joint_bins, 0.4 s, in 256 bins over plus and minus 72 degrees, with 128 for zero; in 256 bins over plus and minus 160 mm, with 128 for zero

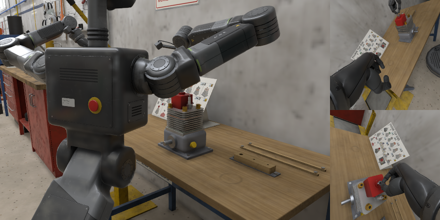R joints 133 48 -110 129 -98 65 -112, 410 -123 1047, 1 0 -100, 96 30 1, 0, tips 16 41 121, 17 53 122, 6 43 72, -10 40 64, -21 40 58. L joints 139 76 -110 96 125 -83 -37, 412 362 1114, 0 0 -100, -50 87 1, 12, tips 17 -28 106, 17 -67 108, 6 -43 74, -10 -40 66, -21 -39 59. Torso joints 254. Base. Camera -688 -572 1233, 87 42 -24, 43 -90 -1

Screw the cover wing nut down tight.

125 129 127 128 126 125 124 22 128 126 128 128 132 130 128 128 127 128 128 128 128 128 127 128 128 128 128 128 128 128 33 128 128 128 128 128 128 128 128 128 128 128 128 128 128 128 128 128 128 128
